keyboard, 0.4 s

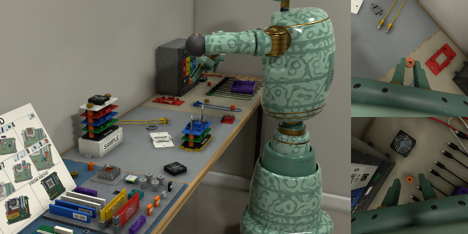R 203 607 2448, -16 93 34, 92 1 40, 41. L 85 540 2011, -57 81 -15, -27 -1 96, 18. Base. Camera 698, 0 34 94, 100 -1 0

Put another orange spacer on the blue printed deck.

L> a9 r17 s97 q13 x5
